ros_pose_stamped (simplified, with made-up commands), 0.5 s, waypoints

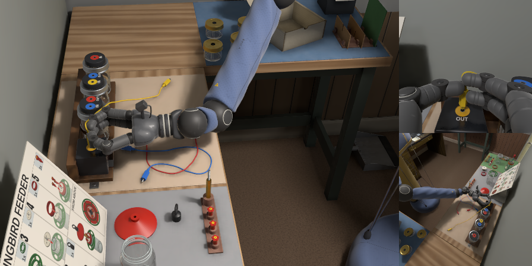R 1086 -395 128, 94 -34 -3, -34 -94 -1, 0, tips 0 -13 159, 15 3 159, -15 12 160. Camera 1262 559 953, -34 -67 -66, -89 45 1
pose: {position: {x: 1.0857, y: -0.3947, z: 0.1277}, orientation: {x: 0.707, y: -0.128, z: 0.685, w: 0.119}}
gripper: {position: 0.0000}
thumb: {thumb_x: 0.0000, thumb_y: -0.0131, thumb_z: 0.1588}
index: {index_x: 0.0152, index_y: 0.0035, index_z: 0.1595}
middle: {middle_x: -0.0152, middle_y: 0.0117, middle_z: 0.1603}

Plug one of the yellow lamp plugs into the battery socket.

pose: {position: {x: 1.0841, y: -0.3938, z: 0.1147}, orientation: {x: 0.707, y: -0.128, z: 0.685, w: 0.118}}
gripper: {position: 0.0003}
thumb: {thumb_x: 0.0000, thumb_y: -0.0071, thumb_z: 0.1548}
index: {index_x: 0.0152, index_y: 0.0010, index_z: 0.1578}
middle: {middle_x: -0.0152, middle_y: 0.0056, middle_z: 0.1572}
